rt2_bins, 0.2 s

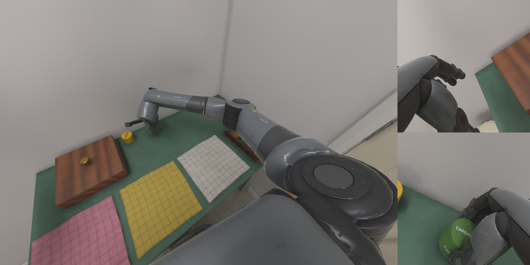R 687 -22 845, 4 -1 -100, 99 -9 4, 44, tips 16 15 123, 26 76 125, 6 75 124, -13 40 59. L 420 438 1059, 0 -1 -100, -96 -26 0, 96, tips 17 13 122, 29 -106 123, 6 -107 125, -18 -107 121. Base. Head -26 49. Camera 121 -34 1376, 59 -29 -75, -44 -90 0

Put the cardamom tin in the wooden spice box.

0 125 128 146 128 128 128 176 128 128 128 128 128 128 128 128 128 128 128 128 128 128 128 128 128 128 0 128 128 128 128 128 128 128 128 128 128 128 128 128 128 128 128 128
